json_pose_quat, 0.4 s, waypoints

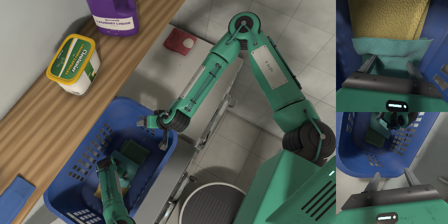R 574 -139 379, 58 9 -81, 64 55 53, 70. L 667 63 20, 0 -8 -100, 100 0 0, 89. Base. Camera 312 114 1403, 20 -31 -93, -87 -50 -2
{"right": {"position": [0.574, -0.139, 0.379], "rotation": [0.249, 0.435, 0.846, 0.184], "gripper": 0.070}, "left": {"position": [0.667, 0.063, 0.020], "rotation": [0.028, 0.707, 0.706, -0.026], "gripper": 0.089}, "base": [0.000, 0.000, 0.000]}

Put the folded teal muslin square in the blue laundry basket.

{"right": {"rotation": [0.251, 0.434, 0.846, 0.183]}, "left": {"position": [0.668, 0.058, 0.019], "rotation": [0.029, 0.707, 0.706, -0.026]}}
